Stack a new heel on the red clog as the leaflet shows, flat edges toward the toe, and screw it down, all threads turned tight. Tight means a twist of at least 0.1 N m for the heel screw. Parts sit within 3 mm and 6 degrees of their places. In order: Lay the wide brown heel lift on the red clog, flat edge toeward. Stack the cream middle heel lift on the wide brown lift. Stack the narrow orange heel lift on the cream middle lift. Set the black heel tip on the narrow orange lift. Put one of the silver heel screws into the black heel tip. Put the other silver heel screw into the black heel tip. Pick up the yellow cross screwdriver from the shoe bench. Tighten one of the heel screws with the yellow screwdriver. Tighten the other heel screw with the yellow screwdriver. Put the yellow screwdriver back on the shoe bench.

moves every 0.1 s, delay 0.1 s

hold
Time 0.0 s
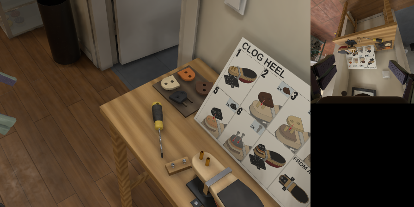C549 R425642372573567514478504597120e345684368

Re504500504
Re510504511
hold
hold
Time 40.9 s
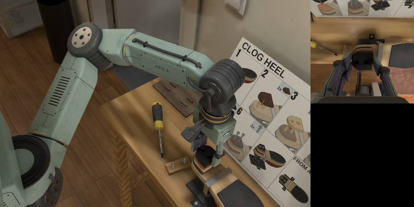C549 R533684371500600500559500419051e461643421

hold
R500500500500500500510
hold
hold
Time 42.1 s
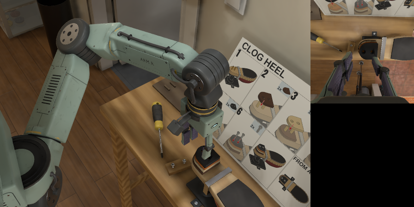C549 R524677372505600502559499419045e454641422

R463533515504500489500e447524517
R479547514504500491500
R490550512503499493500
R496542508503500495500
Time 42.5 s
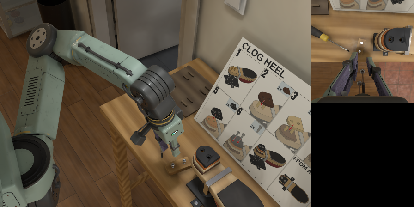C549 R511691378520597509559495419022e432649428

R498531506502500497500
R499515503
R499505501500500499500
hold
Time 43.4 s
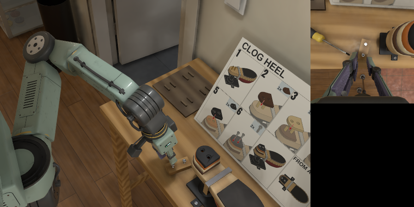C549 R510703380524596511559495419022e427658431

R507512501494501514500e523499499
R506512500494501514500e523502500
R505512500495501511500e519504500
R504512500497500506500
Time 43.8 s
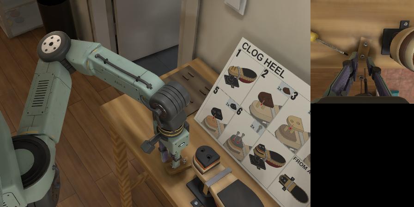C549 R513708380504600502559499419022e436658431

R501510500499500503500
R500509500
R500505500
R500502500
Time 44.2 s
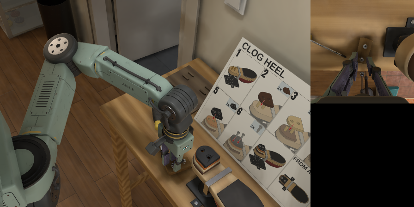C549 R514712380500600500559500419022e440660431

hold
R500500500500500500478
hold
hold
hold
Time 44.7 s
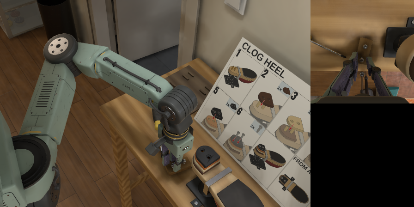C549 R514712380500600500559500419016e440660431

R500501500
hold
hold
hold
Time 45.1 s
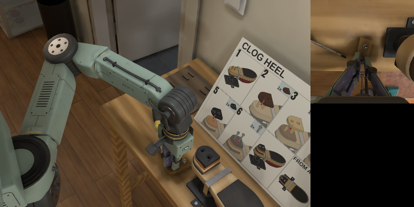C549 R514712380500600500559500419008e440660431

hold
hold
hold
R500487500
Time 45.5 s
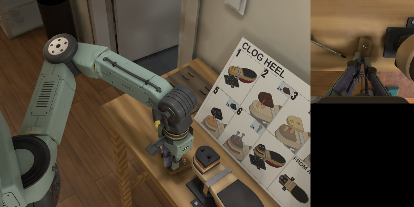C549 R514712380500600500559500419006e440660431

R501472499500500499500
R504457498501500498500e502478494
R508448496501500497500e505472491
R511443494502500495500e507471490
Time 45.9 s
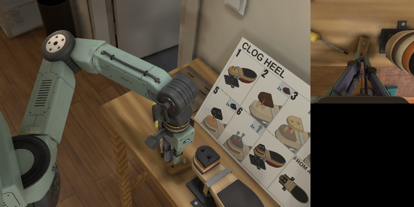C549 R514701380502600501559500419006e440655430

R514442492502500494500e511470487
R520446488e520470484
R527454483e531472481
R533477479499501503500e541481480
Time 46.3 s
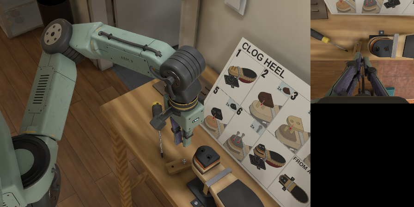C549 R522674376508600503558497419006e449639422

R534501479498501507500e544493482
R525514486498500506500e532502489
R512517493499500502500e514505497
R503511498
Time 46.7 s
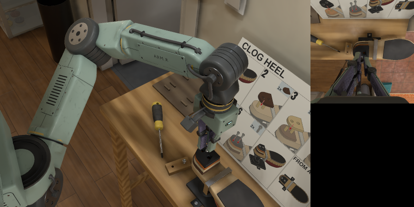C549 R534674368500600500558500418006e463638417

R501504500
R501501500
hold
R500500500500498500500
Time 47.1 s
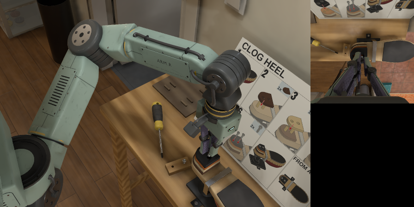C549 R535676368500600500558500418006e463639418

R500501500500491501500
R500502500500483501500
R500503500500481500500e500501500
R500504500500483500500e503508503
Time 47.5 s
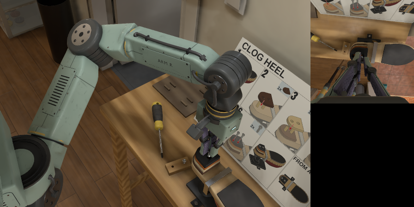C549 R535677368499600500568500427006e462637417

R500505500500490500500e503508503
R500505500
R500504500
R500503500
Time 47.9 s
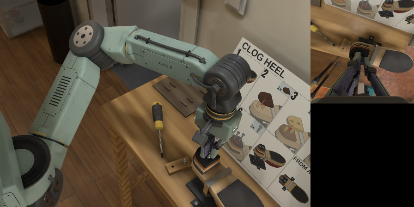C549 R535678368500600500579500439006e463640418

R500503500
R500503500
hold
hold
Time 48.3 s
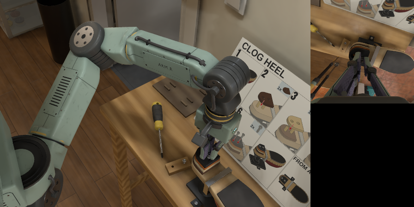C549 R535680368500600500579500439006e463641419

hold
R500502500
R500504500
R500504500
R500503500500500500512
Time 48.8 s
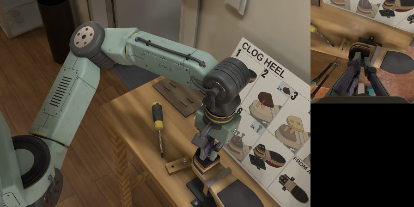C549 R535681368500600500579500439006e463641419

R500502500
hold
hold
hold
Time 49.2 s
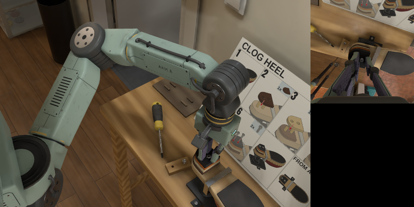C549 R535682368500600500579500439018e463642419

hold
R497491500500503500504
R493483501500508499500
R486486503501518498500
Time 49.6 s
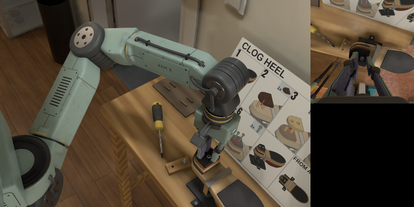C549 R533678368500600500575500434023e462641419

R479494504502526497500
R475498505502531497500e483514513
R473499505502534498500e481514513
R475502506503533498500e476505509
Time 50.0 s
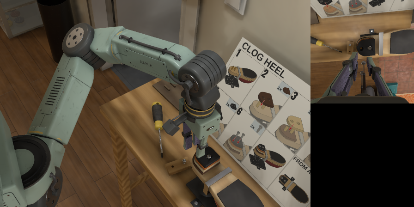C549 R524676370505600502545499411022e457645423

R478506507504532497500e475504508
R482511508505533497500e474505508
R488517509506533497500e477509508
R494524512507533497500e476509507
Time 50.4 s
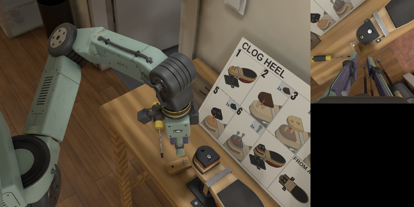C549 R515680373512599505496505400022e446648427

R499529514508532496500e481517508
R505536515509530495500e487529510
R509539515509528495500e492534509
R509533512508522497500e494527507
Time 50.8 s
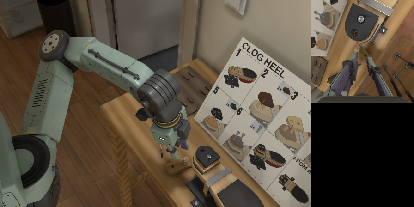C549 R516694379521597509453519414022e438656430

R507524509506515498500e496518504
R504512505503507498500
R502504502501502499500
R500500500
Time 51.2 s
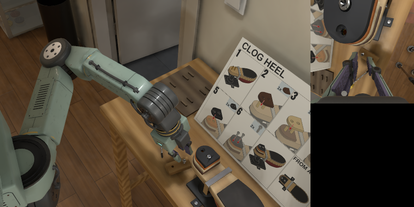C549 R518703382526596512438526426022e436665432

hold
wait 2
R503504501498500506500
R505509502495500511500
R506512503494500514500
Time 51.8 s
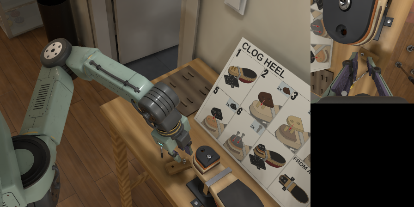C549 R519703382523597511437523426022e437665432

R506513502494501515500e519492496
R505512502495501512500e512487496
R503511502497500507500e507491497
R502510501e503499499
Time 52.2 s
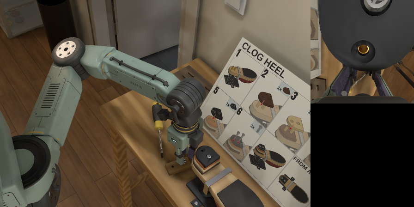C549 R521709384503600501434503425022e445663431

R501509500499500501500e501502500
R500506500e501503500
hold
R500504501501499500478
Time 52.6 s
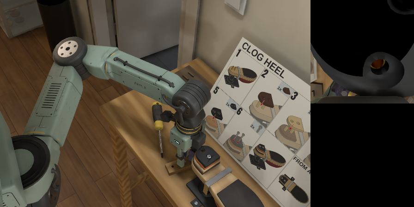C549 R522711384500600499433500425022e446663431

hold
R499504501501500501500
hold
hold
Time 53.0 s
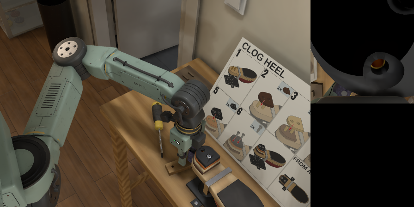C549 R522711384501600499434500425008e445663431

hold
hold
hold
R499496501500500500522
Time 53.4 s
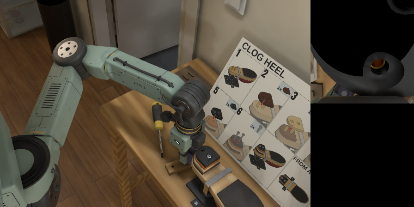C549 R522711384501600499434500425000e445663431

R499489501
R500484500498500498500
R500484500497500496500
R499491501497500497500
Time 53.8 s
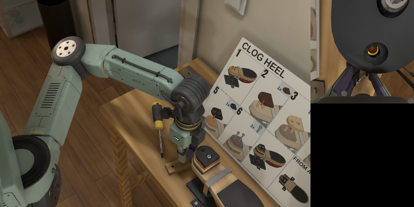C549 R522707384502600498434500425014e444663431

hold
hold
hold
R500508500
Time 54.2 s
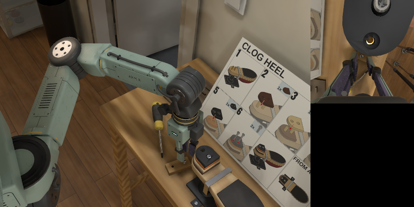C549 R521705384505600495434500425022e442663432

R500517500
R500518500e498505501
R500514500
R500507499
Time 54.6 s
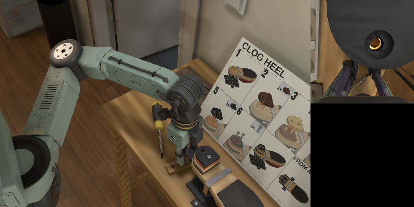C549 R521711384505600495434500425022e442666432

hold
hold
R500500500500500499478
hold
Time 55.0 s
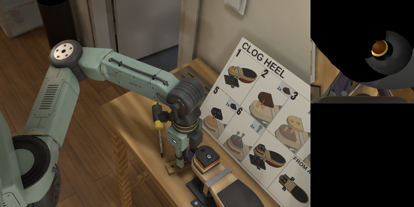C549 R521712384505600495434500425022e442666432

hold
hold
hold
hold
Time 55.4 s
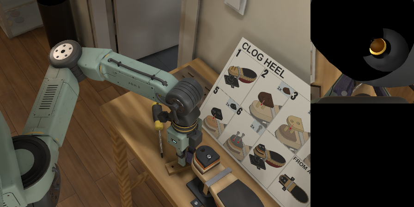C549 R521712384506600495434500425008e441666432

hold
hold
hold
hold
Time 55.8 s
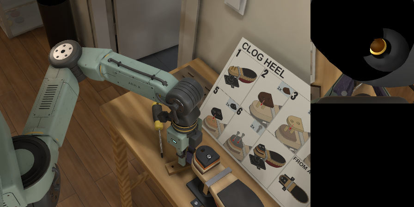C549 R521712384506600495434500425007e441666432

R500502501
hold
hold
R500498501
